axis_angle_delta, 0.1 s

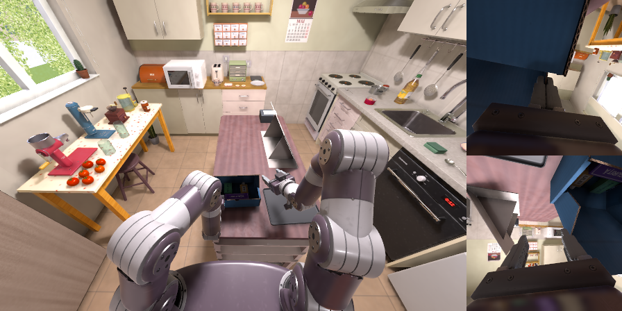R 493 -183 1069, 85 24 -47, -36 92 -18, 66. L 483 87 998, 100 2 -9, -2 100 -1, 6. Base. Camera 25 -1 1643, 73 0 -69, -1 -100 0

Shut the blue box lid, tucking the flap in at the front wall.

right position: 1.5 0.3 2.5; rotation: -0.47 0.01 0.88 9.6
left position: 0.0 -0.2 0.1; rotation: -0.11 -0.55 -0.83 0.6; gripper: 0.0
